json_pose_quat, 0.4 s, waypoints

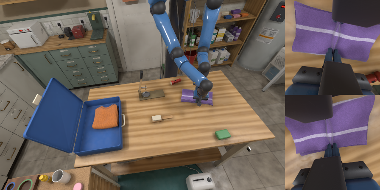R 606 -17 18, -21 8 -97, 36 93 0, 6. L 509 21 19, 10 -4 -99, -36 -93 0, 8. Base. Camera 1171 -445 837, -66 2 -75, 13 99 -8
{"right": {"position": [0.606, -0.017, 0.018], "rotation": [0.112, -0.183, -0.976, -0.021], "gripper": 0.006}, "left": {"position": [0.509, 0.021, 0.019], "rotation": [0.009, 0.981, -0.184, 0.053], "gripper": 0.008}, "base": [0.000, 0.000, 0.000]}

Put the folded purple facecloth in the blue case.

{"right": {"position": [0.607, -0.017, 0.114], "rotation": [0.112, -0.184, -0.976, -0.021], "gripper": 0.003}, "left": {"position": [0.510, 0.022, 0.116], "rotation": [0.009, 0.981, -0.185, 0.051], "gripper": 0.005}}
